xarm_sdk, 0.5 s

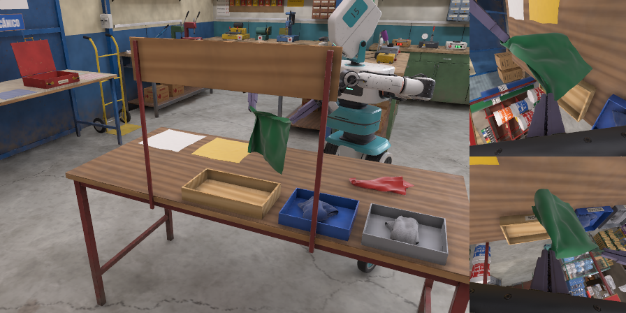R 683 -115 1093, 59 52 -62, -39 85 36, 3. L 683 113 1093, 61 -50 -61, -42 46 -79, 2. Base. Camera 1794 982 1523, -62 -68 -39, -74 68 0
right.set_servo_cartesian([683.3, -115.3, 1092.7, 150.0, 44.6, -177.7])
right.set_gripper_position(18)
left.set_servo_cartesian([683.2, 112.9, 1092.7, -128.0, 4.0, -132.7])
left.set_gripper_position(13)
base.move(0.0, 0.0, 0.0)

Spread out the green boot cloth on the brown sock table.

right.set_servo_cartesian([676.2, -115.7, 1083.9, 150.5, 44.9, -176.3])
right.set_gripper_position(34)
left.set_servo_cartesian([676.2, 113.3, 1085.2, -128.0, 3.5, -133.2])
left.set_gripper_position(31)
